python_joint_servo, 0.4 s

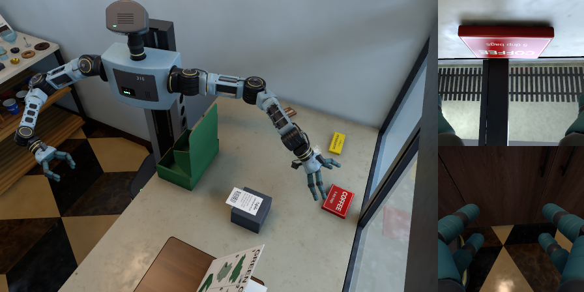R joints 30 66 -42 99 125 -53 16, 488 -195 -21, 23 84 -50, 97 -26 0, 64, tips 19 -40 131, 19 40 131, -19 40 131, -19 -40 131. L joints 99 103 -98 69 50 -55 -36, 322 863 77, 20 74 -64, -96 27 0, 112, tips 19 85 120, 19 -84 120, -19 -85 120, -19 83 120. Torso joints 603. Base. Camera 1104 658 1024, -66 -18 -73, -27 96 0
right.servo_j([0.516, 1.158, -0.727, 1.729, 2.180, -0.926, 0.281])
right.gripper.move(0.064)
right.move_thumb(0.019, -0.040, 0.131)
right.move_index(0.019, 0.040, 0.131)
right.move_middle(-0.019, 0.040, 0.131)
right.move_ring(-0.019, -0.040, 0.131)
left.servo_j([1.725, 1.794, -1.713, 1.207, 0.873, -0.951, -0.633])
left.gripper.move(0.112)
left.move_thumb(0.019, 0.085, 0.120)
left.move_index(0.019, -0.084, 0.120)
left.move_middle(-0.019, -0.085, 0.120)
left.move_ring(-0.019, 0.083, 0.120)
torso.move(0.603)
base.move(0.000, 0.000, 0.000)

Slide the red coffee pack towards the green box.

right.servo_j([0.515, 1.159, -0.727, 1.730, 2.180, -0.926, 0.280])
right.move_thumb(0.019, -0.040, 0.132)
right.move_middle(-0.019, 0.041, 0.131)
right.move_ring(-0.019, -0.040, 0.132)
left.servo_j([1.637, 1.557, -1.840, 0.770, 1.140, -0.711, -0.780])
left.move_thumb(0.019, 0.081, 0.121)
left.move_index(0.019, -0.078, 0.123)
left.move_middle(-0.019, -0.080, 0.123)
left.move_ring(-0.019, 0.077, 0.123)
